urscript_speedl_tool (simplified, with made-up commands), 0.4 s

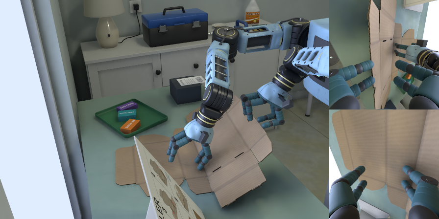R 25 622 861, -45 89 -6, 89 45 12, 79, tips 19 -48 131, 19 47 131, -19 48 131, -19 -48 131. L 230 523 888, -56 82 -7, -82 -57 -11, 37, tips 19 27 112, 19 -26 110, -19 -26 110, -19 27 111. Base. Camera 661, -3 46 89, 100 6 0

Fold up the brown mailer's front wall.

right: speedl(in_tool([-0.001, 0.000, -0.001, 0.00, 0.00, 0.00]), a=5)
right: rq_move(32)
right: set_thumb([0.000, 0.000, 0.000])
right: set_index([0.000, 0.000, 0.000])
right: set_middle([0.000, 0.000, 0.000])
right: set_ring([0.000, 0.000, 0.000])
left: speedl(in_tool([-0.011, -0.046, 0.013, 0.00, 0.00, 0.00]), a=5)
left: rq_move(165)
left: set_thumb([0.000, 0.000, 0.000])
left: set_index([0.000, -0.003, 0.003])
left: set_middle([0.000, -0.003, 0.003])
left: set_ring([0.000, 0.000, 0.000])
set_base([0.000, 0.000, 0.000])
